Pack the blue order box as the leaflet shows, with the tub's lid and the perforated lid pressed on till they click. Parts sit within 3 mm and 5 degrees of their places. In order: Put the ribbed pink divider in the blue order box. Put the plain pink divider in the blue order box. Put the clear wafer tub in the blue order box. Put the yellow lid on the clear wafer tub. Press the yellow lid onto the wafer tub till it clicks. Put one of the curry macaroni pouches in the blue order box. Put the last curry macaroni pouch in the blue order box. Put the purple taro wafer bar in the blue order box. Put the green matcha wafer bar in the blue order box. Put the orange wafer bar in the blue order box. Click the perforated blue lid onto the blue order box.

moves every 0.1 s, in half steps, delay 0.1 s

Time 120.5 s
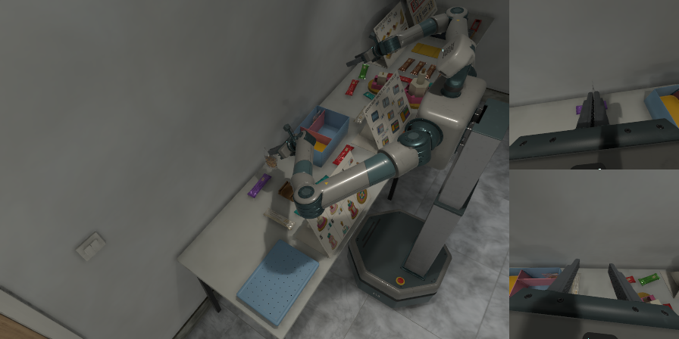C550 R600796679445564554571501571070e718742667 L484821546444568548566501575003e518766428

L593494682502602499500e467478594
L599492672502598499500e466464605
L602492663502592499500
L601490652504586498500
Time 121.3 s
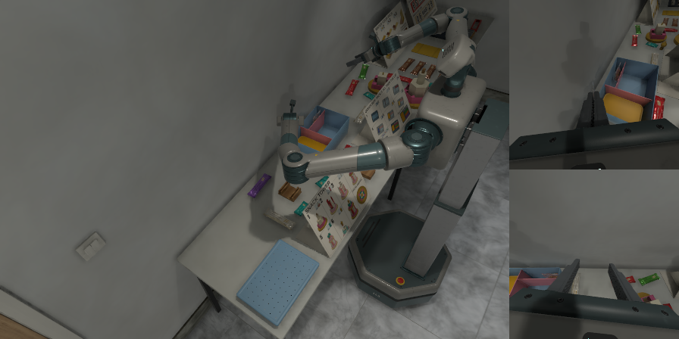C550 R600796679446564554571501571070e718742667 L513820596509568573599500487003e509758461

L613500653503572501500
L610510648503564501500
L601530637503552501500
L581548613502536499500
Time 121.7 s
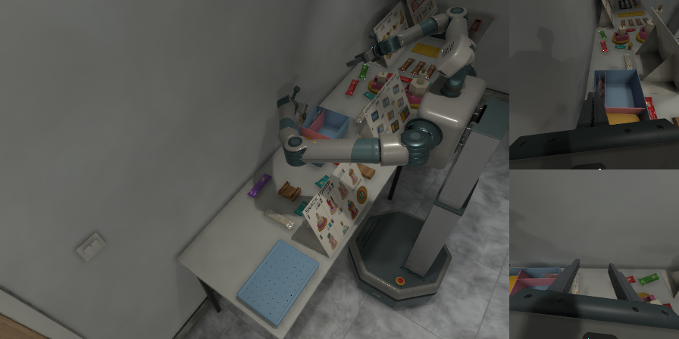C550 R600796679446564554571501571070e718742667 L529821620535568564588500452003e512765488

L558558579
L533554544
L514536518
hold
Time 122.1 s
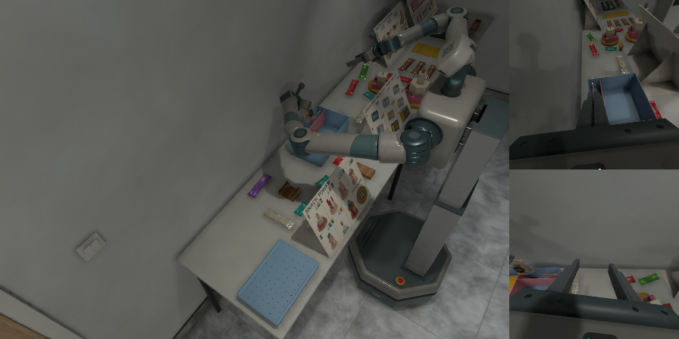C550 R601796679445564554571501571070e718742667 L538830633543568560581500442003e519773508

L502506499502500499500
hold
hold
hold
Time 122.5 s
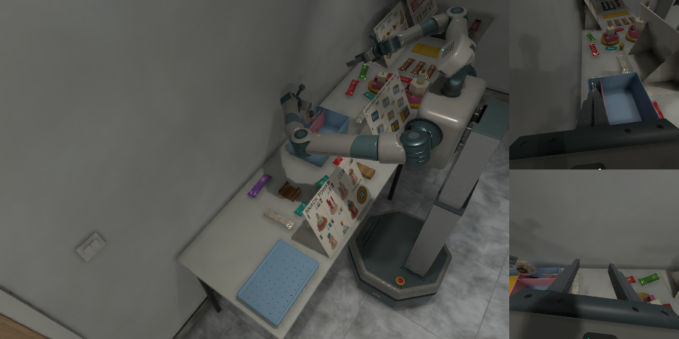C550 R600796679445564554571501571070e718742667 L538832634543567560581500442003e520775509

L500520496
L502546495
L502578495
L500598496
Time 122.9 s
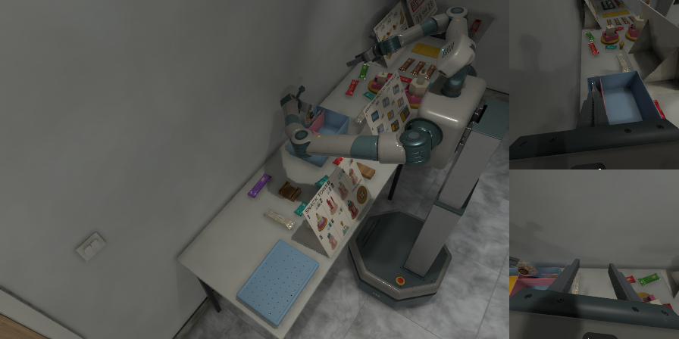C550 R601796679445564554571501571070e718742667 L538835634544567560581500441003e521777509

L500612496
L501614497
L501604497
L501588497
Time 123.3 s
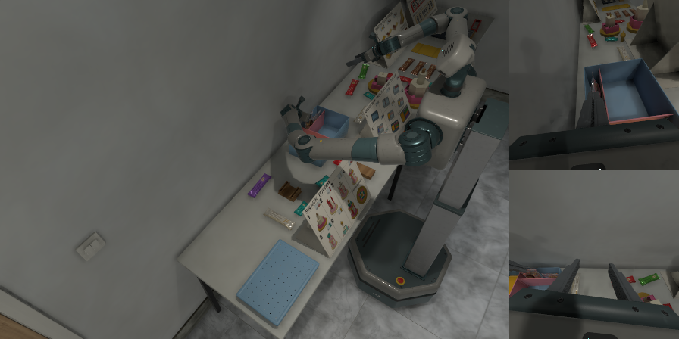C550 R600796679445564554571501571070e718742667 L538853634544567560581500441003e525787511

L501568497
L500550496
L500530496
hold
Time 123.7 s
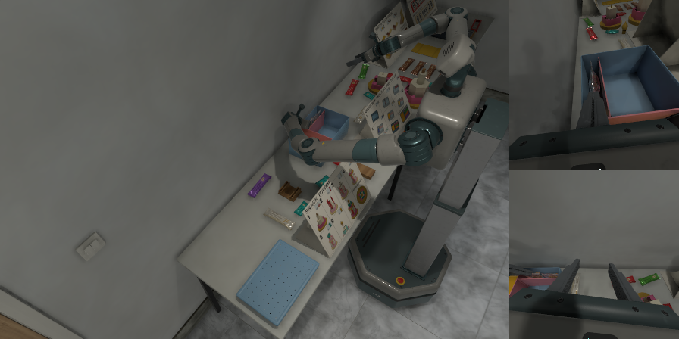C550 R600796679445564554571501571070e718742667 L538864633544567560581500441003e530794513

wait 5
L498498496
hold
hold
hold
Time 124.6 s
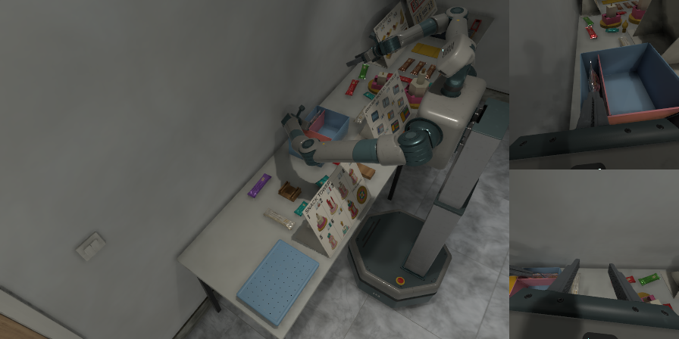C550 R600796679445564554571501571070e718742667 L538865633544567560581500441003e530795513

L501498497501500502514
L501498497501500502511
L501498497
hold
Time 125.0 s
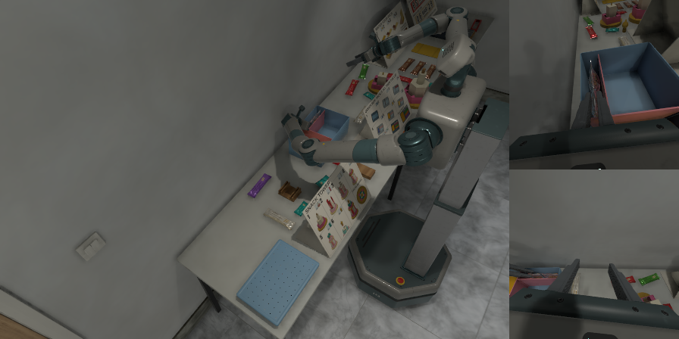C550 R600796679445564554571501571070e718742667 L538865633543567560581501441014e530795513

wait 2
L501494497
L501472497e492482501
L501448497e481468497
L500428496e474456492
L502428495
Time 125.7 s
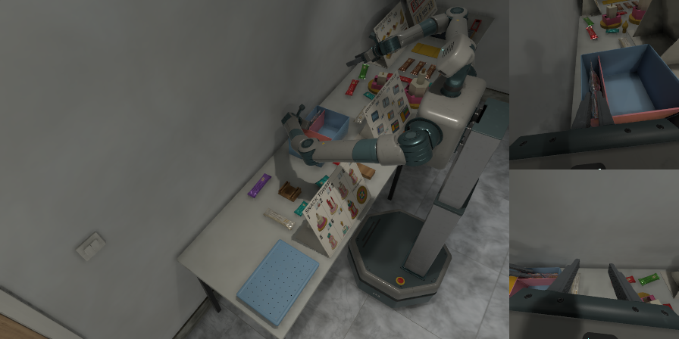C550 R600796679445564554571501571070e718742667 L538862633543567561581501442014e529793513

L502444495
hold
hold
hold
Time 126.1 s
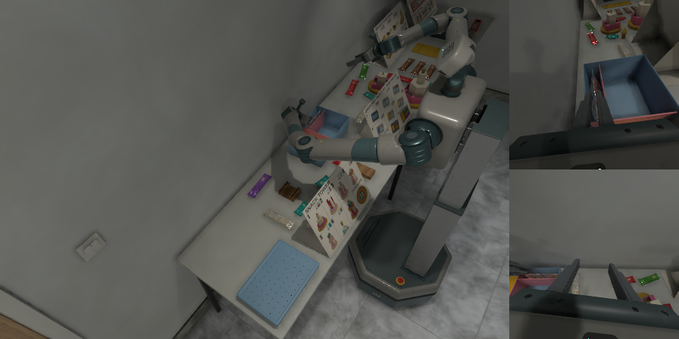C550 R600796679445564554571501571070e718742667 L538853633543567561581501442014e525787511

hold
L494474492502500504540
L485454481503500507540
L457436453505500515540
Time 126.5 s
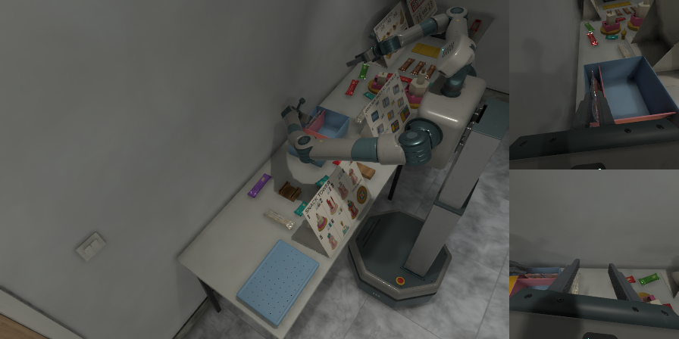C550 R600796679445564554571501571070e718742667 L538852633543567561581501441031e525787510

L430438422504498523524
L405456391501498530500
L390480372496496535500
L380502361490494535500
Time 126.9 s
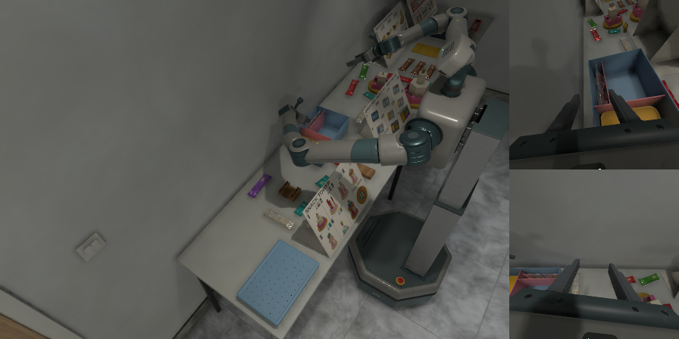C550 R600796679445564554570501571070e718742667 L527843622533571562581512443071e518779499

L376518356481492537500e468444405
L374528355474492536500e476442421
L375532354467490534500
L375534352462490532500
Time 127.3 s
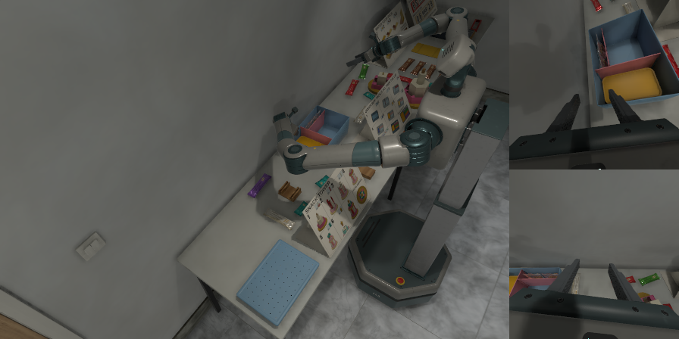C550 R600796679445564554571501571070e718742667 L508846600516581556580523444071e512770482

L376534350458488528500
L377534347453490523500
L378536346451490518500
L381540347450492511500e498484505
